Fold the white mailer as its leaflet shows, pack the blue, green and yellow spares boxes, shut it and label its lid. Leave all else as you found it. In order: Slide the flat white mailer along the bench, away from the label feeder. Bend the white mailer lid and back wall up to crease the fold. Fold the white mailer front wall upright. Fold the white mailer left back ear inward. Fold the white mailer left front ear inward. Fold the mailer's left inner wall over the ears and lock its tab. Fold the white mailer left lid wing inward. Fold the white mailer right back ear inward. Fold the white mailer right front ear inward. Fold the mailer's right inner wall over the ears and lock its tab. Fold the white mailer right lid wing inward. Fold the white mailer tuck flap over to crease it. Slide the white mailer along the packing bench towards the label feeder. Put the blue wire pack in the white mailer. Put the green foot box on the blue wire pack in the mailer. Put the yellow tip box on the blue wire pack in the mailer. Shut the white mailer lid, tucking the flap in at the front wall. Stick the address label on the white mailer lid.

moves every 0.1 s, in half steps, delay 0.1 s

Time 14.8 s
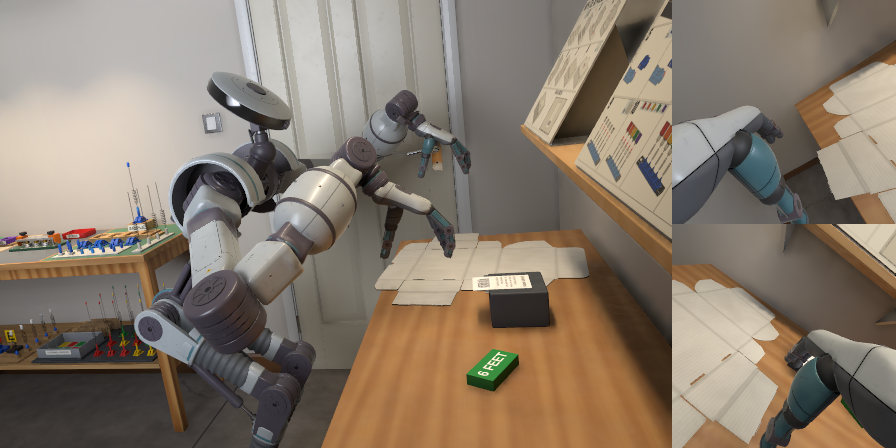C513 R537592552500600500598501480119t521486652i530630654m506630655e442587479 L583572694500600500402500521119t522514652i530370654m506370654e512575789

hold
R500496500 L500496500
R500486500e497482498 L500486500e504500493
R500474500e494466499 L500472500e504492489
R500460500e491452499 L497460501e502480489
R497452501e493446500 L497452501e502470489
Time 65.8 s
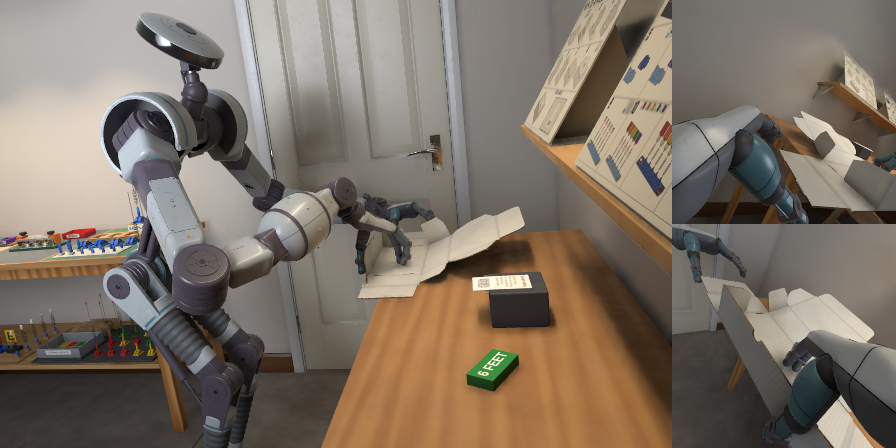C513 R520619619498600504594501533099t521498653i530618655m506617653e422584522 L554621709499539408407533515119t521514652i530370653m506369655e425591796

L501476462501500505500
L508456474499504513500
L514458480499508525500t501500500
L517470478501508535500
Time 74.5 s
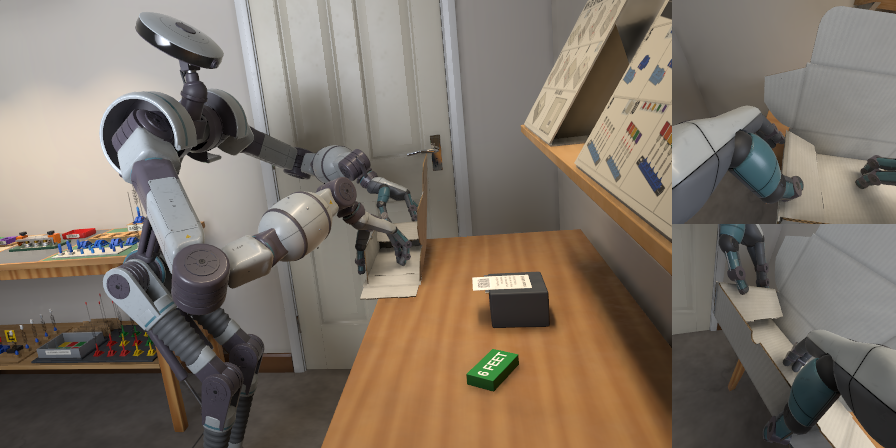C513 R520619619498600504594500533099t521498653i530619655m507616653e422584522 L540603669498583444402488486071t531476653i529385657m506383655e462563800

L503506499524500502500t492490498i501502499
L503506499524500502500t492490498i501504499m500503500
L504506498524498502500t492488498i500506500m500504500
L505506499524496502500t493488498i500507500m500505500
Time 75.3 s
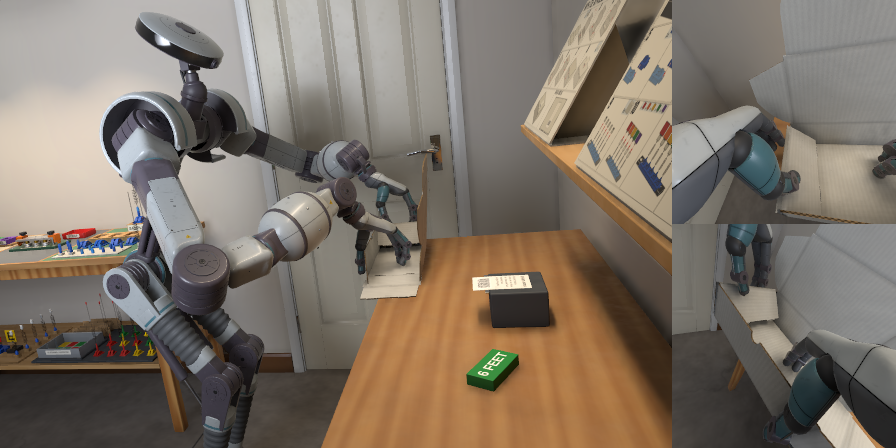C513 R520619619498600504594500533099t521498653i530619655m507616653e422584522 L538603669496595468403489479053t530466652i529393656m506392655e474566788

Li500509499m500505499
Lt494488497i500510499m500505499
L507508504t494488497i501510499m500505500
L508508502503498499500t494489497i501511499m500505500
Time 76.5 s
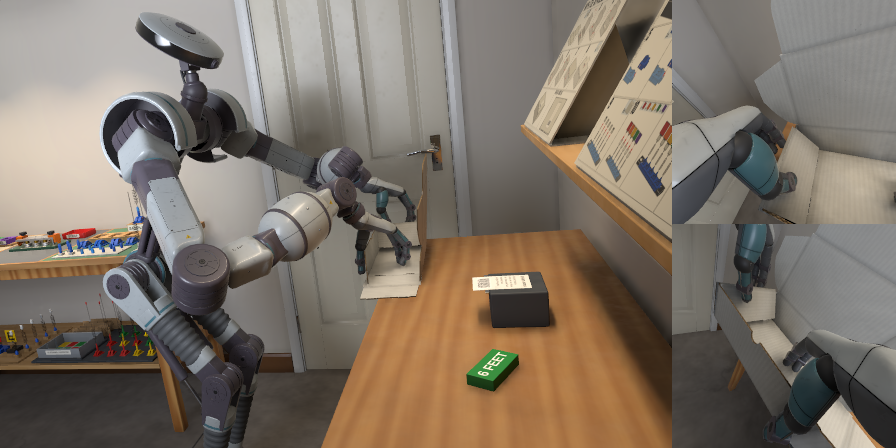C513 R520619619498600504594500533099t521498653i530619655m507616653e422584522 L539605666517597484412508454049t524467653i530397655m506398654e481575773

L508522491523482472500t497516500i500507500m500505501e522524446
L508522491521482475500t497514500e523518449
L506516494513488485500t497510500
Lt497505500i500503500m500502500
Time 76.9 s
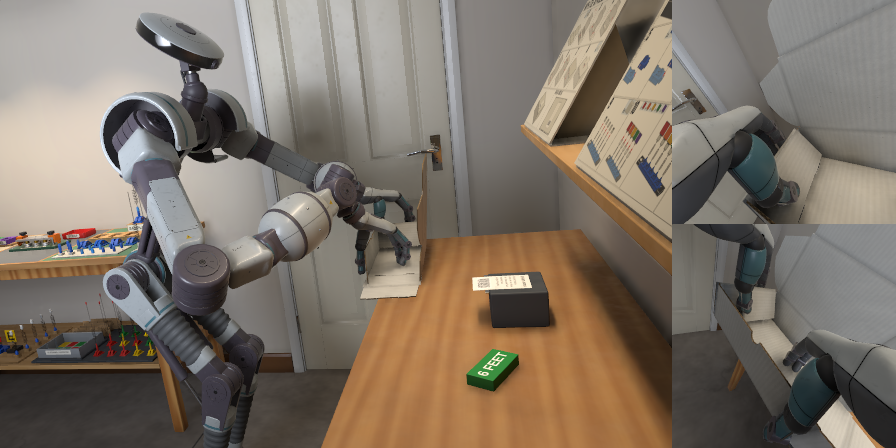C513 R520619619498600504594500533099t522498653i530619655m507616653e422584522 L540607665533594499420527447062t522484653i530401655m506403655e485578765

Li500503500
R503502499500500500500 L503502499500500500500t497500500i500503500
L503502499t497498500i500503500
Lt497497500
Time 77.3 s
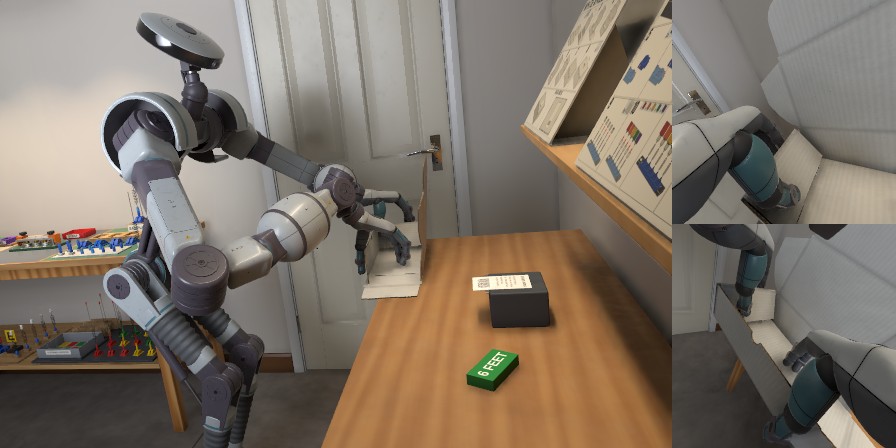C513 R520619619501600504594498533100t521498653i530619655m506618655e421584521 L540607665534594499421528446062t522486653i529403655m506404655e485579764

R502504501 Lt497496500
Lt498495500i501504500
Rt500502501i500499500 Lt498495500
R497508501501500505500t500503501m500499500 L500504500504504498500t498494500
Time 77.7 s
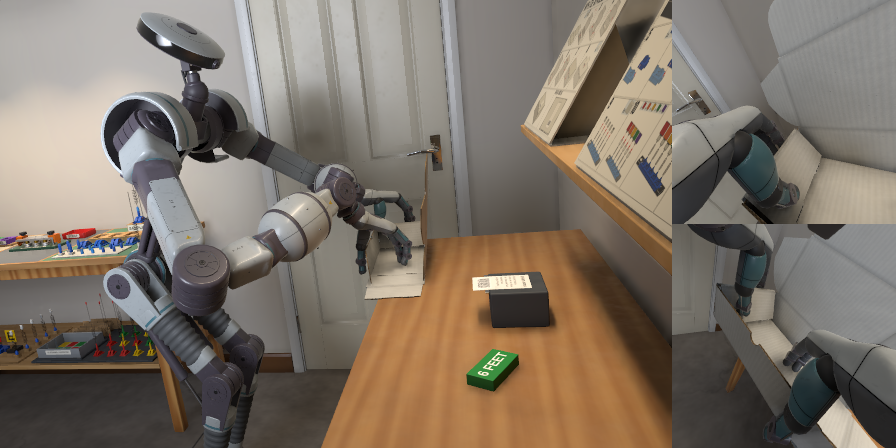C513 R520619619500600504594499533100t521498653i530619655m506618654e421584522 L540607665534594499421528446060t521484653i530402655m506404655e485579764

R497514501499500509500t500504501i500498500 L500510500510508490500i500505499
R495520501499500513500t500506500i500497500m500497500 L499516502514514483500t499495500
R495526501500502516500t500508501i500496501m500496501 L499518502515516481500t499495500
R493528500t500505500i500497500 L501518503514520483500i500505499
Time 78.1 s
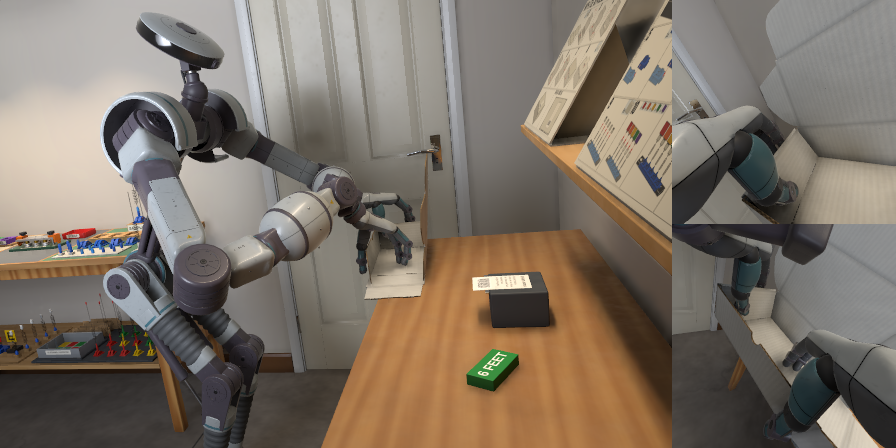C513 R520619619497600504595502533094t522503654i530615655m505620653e422584522 L540609666543590504420540454056t520480654i530403654m506404655e484577766

R493530500499500513500t500502500m501494502 L500514504510528487500e491474543
Rt500499500i500500499m501495502 L501512510507536492500t498497499e483460564
Rt499498500i500502500 L502512513506540494500t495497499i502506500e476454574
L502510513505542496500e471450578
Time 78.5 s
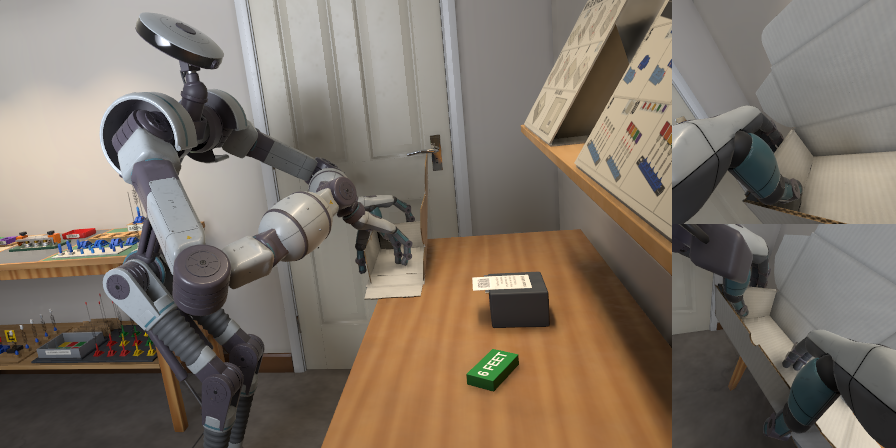C513 R519619619498600504595501532095t523502654i530614655m505622652e422584522 L540609666548588500416546469057t528480654i528403654m506404655e483573772

Rt498500500m501494502 L503508511503544499500t489496498i503506500e472442581
Ri500501500 L506506510503544502500
Rt499501500 L505502507503538506500t486497498
L502500504503530506500t484497498i504504500
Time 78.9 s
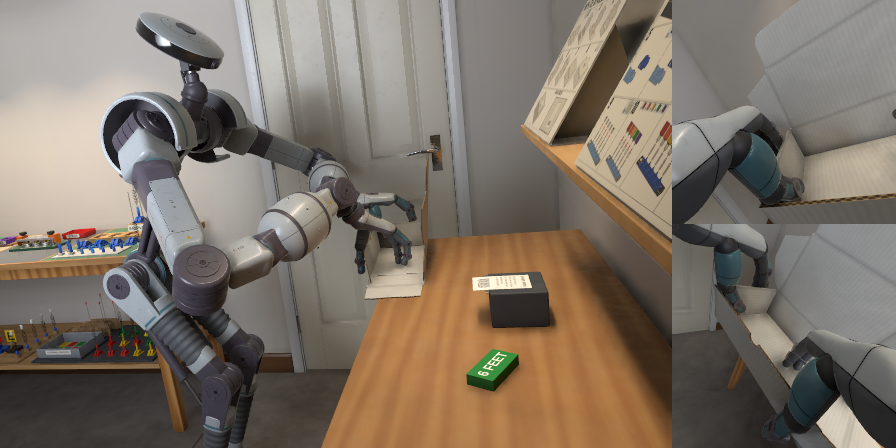C513 R519619619498600504595501532099t523499653i530616655m505622652e422584522 L541609669543590491410542490055t532479653i527404654m506404655e479562786

L502500501501520505500t482498498
Lt481499498
Rt498501500 Lt479500498
L500502500501518503500t477500499
Lt476501498i506505500
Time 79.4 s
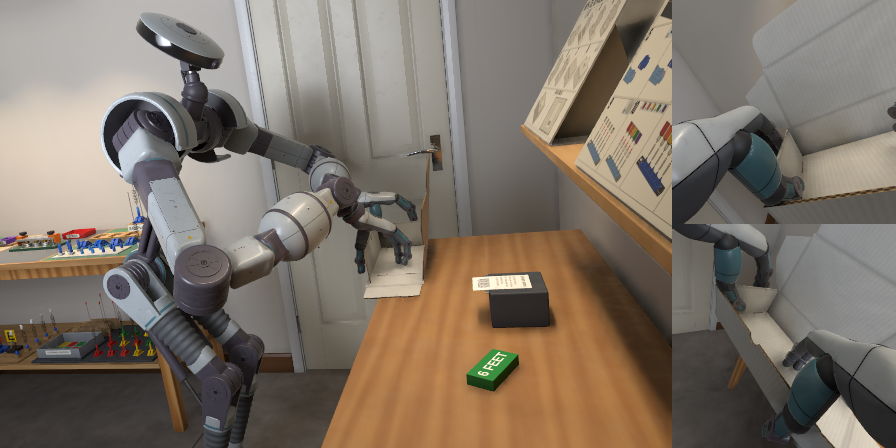C513 R519619619498600504595501532099t523499653i530616655m505622652e422584522 L542609669542590491410542492055t531479653i527404654m506404655e479561787

Lt474500498
L499502502501516503500t472500498
L500498500500508507500t471501497i506506500
L502496497501498510500t470501497i507506501
L504490493502488513500t470501496i507506500
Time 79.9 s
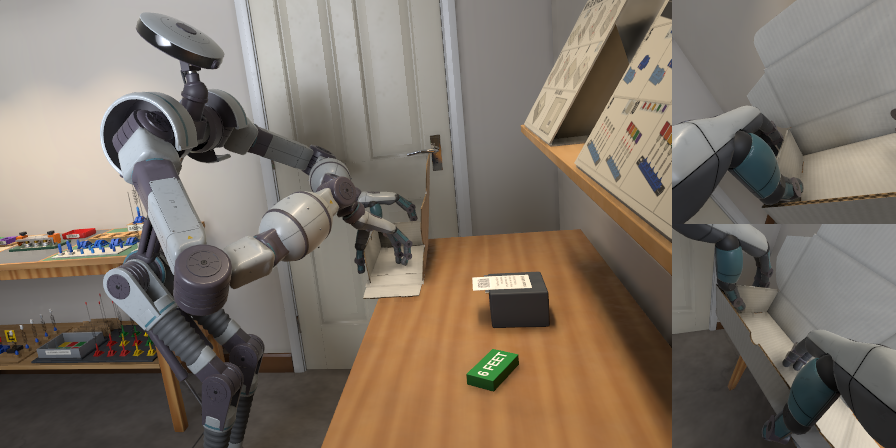C513 R519619619498600504595501532100t523499653i530616655m505621652e422584522 L542609668541591493409540485056t527480654i529404655m506404655e480563784

L506488494503482515500e530504464
L507484492502478517500t474498496e533502459
L506476494498478515500t477496496
L503460499487492511500t482494496i503502500
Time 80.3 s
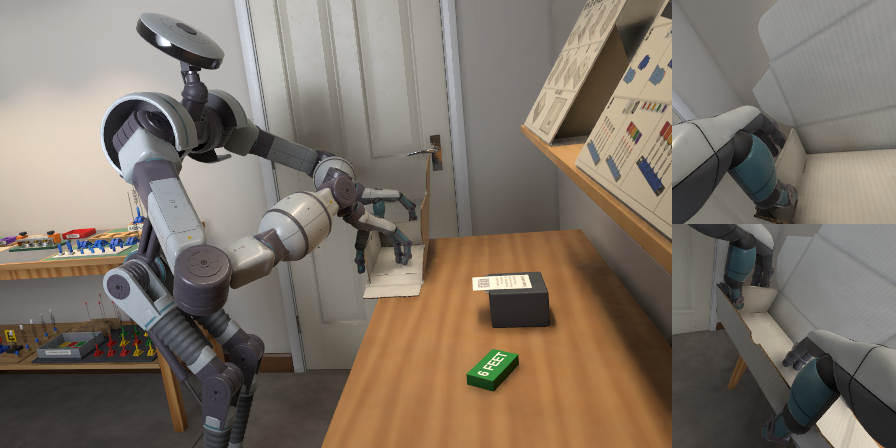C513 R520618619498600504595501532100t523499653i530617655m505621653e422584522 L542606668533594498411531466059t513485653i533407655m506404655e486566775

L497450505476508505500t487493497i501501500
L499456506474526501500t491491497
L502474504477536503500t494489498i498499500
L507492504482540503500t499490499i496497500e457448579
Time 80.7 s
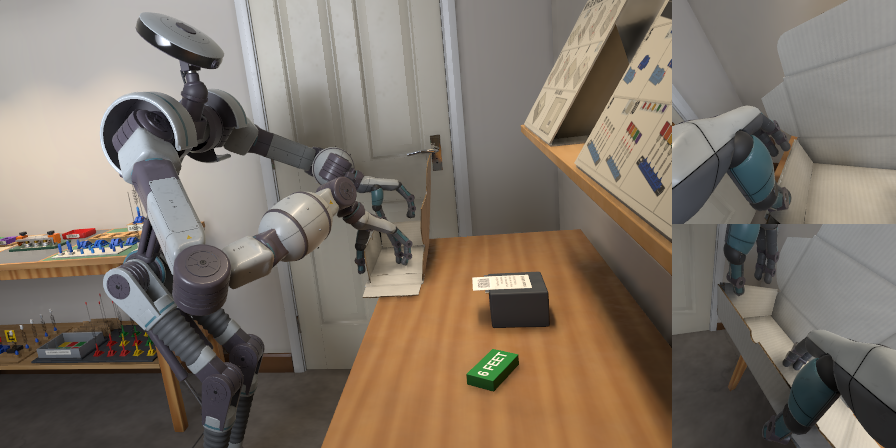C513 R519619619498600504595501532100t522499653i530617655m505622652e422584522 L541598667530593479407523471058t507484651i534407655m506404655e481561785

L508496502482540503500t502490500i496497500e456448572
L508498502480538502500t500490499e454450568
L509498501480538502500t502492500i499499500e455454562
L509500501480538502500t503495500e460456553
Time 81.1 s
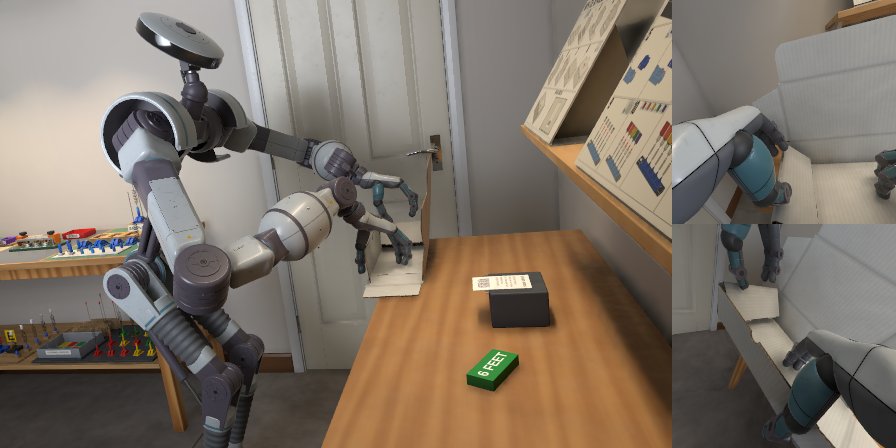C513 R520619619497600504595501533100t522499653i530617655m505622652e422584522 L541596666520590461402519493051t511475651i530405655m506404655e473552797

L510500499478538501500t504498501
L509500496478538501500t505501501
L509498496478538501500t506503501
L509498496480538502500t506504501
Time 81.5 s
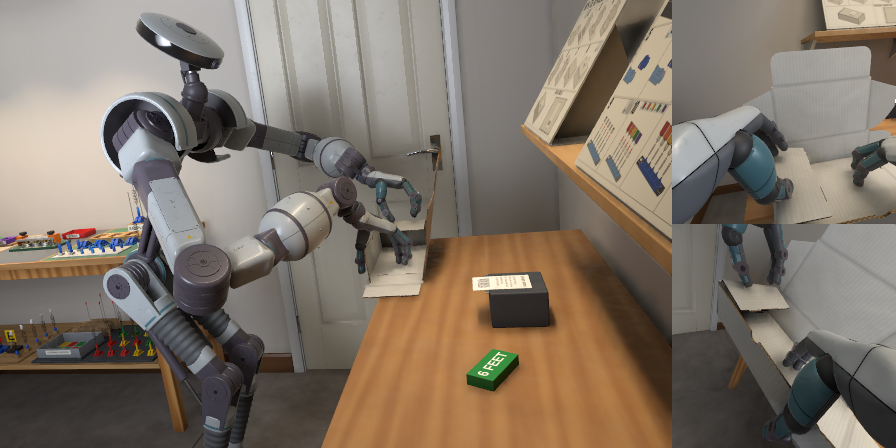C513 R520619619498600504595501533100t522499653i530617655m505622652e422584522 L542595664507584446403518516050t517474653i530404655m506404655e467545805

L509498496477536503500t505505501
L509504501471526502500
L507510504466516503500t501503500
L505518507463508504500t500502500
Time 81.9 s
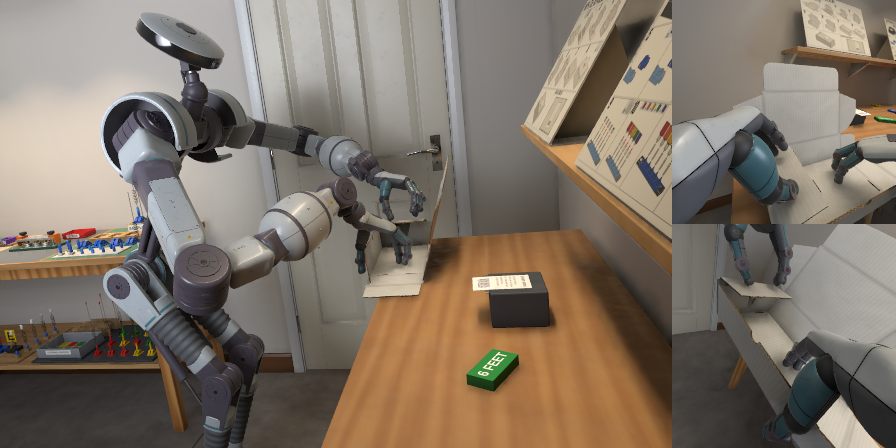C513 R520619619498600504595501533100t522499653i530617655m505622652e422584522 L542594664494573431407522531053t522478653i530404655m506404655e465541807

L505520507463502504500t499503500
L503528506470500504500t498503500
L502534504483500502500
L502540501493500500500t494505500
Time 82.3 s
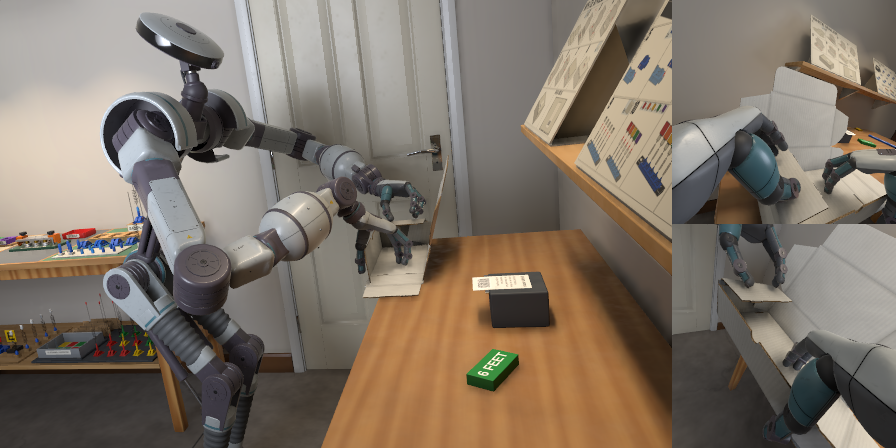C513 R520619619497600504595501533100t522499653i530617655m505622652e422584522 L543597664492557418407525527052t528477653i530404655m506404655e462545808

L503544499t491506500
L503540499t487507500
Lt487508500
Lt485508500
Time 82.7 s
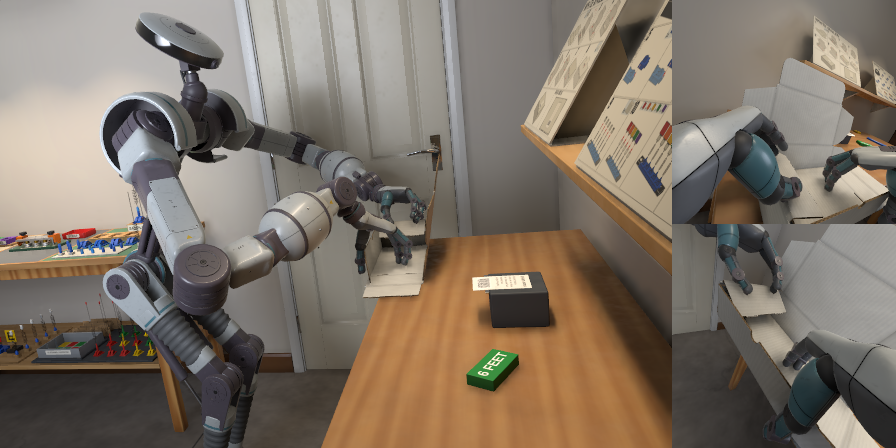C513 R519619619497600504595501533100t522499653i530617655m505622652e422584522 L542600664492556418407525526053t528477653i530404655m506403655e462547807

Lt484508500m499501500
L503522502t483508499
L503524502t482509499
L503530502t481509499
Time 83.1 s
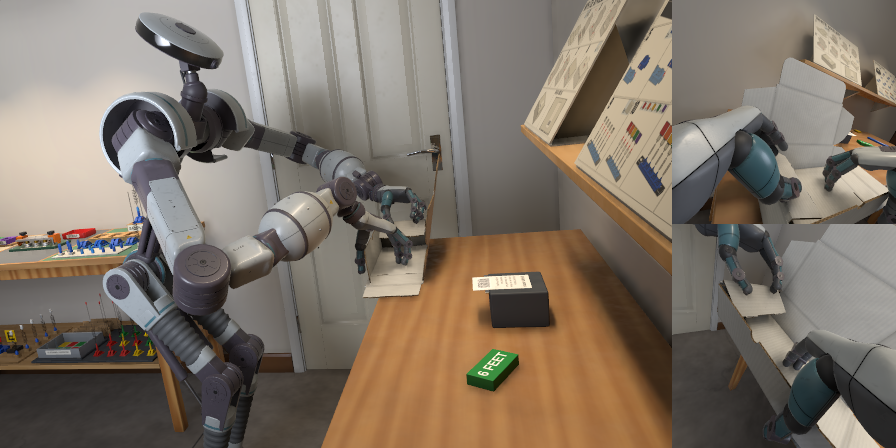C513 R519619619498600504595501533100t522499653i530617655m505622652e422584522 L542600664492556418407525526054t527478653i530404655m506404655e462547807

L503536502t480509498
Lt479509498
Lt478510498
Lt477511498
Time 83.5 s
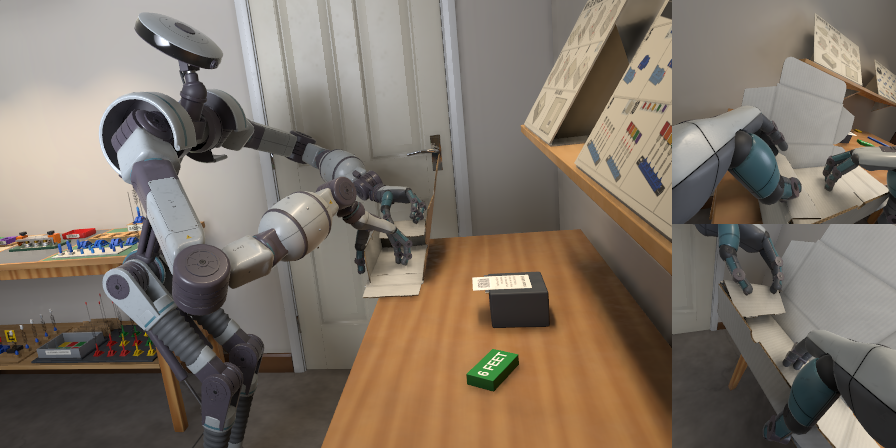C513 R519619619498600504595501533100t522499653i530617655m505623652e422584522 L542600664492557418407524526054t527478653i530404655m506403655e462547807

Lt476511497
Lt475511497
L505540503t474512496m499502499
L504546505t473512496
L504548505t472512496
Lt471513496
